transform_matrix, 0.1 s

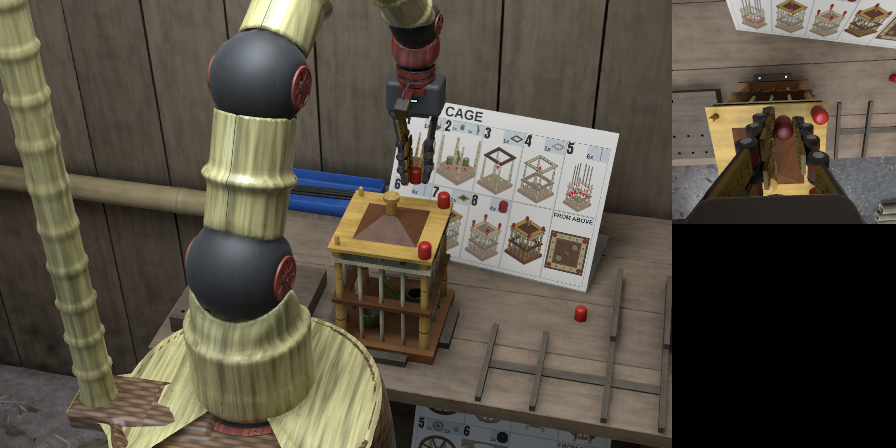R 619 -118 285, -1 -1 -100, -7 -100 1, 19. Base. Camera -889 -359 1261, 79 20 -58, 22 -97 -4
matrix: 0.998 -0.066 -0.007 0.619 -0.066 -0.998 -0.006 -0.118 -0.006 0.006 -1.000 0.285; gripper: 0.019
base: 0.000 0.000 0.000

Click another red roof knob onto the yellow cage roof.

matrix: 0.998 -0.066 -0.007 0.620 -0.066 -0.998 0.003 -0.065 -0.007 -0.003 -1.000 0.278; gripper: 0.000
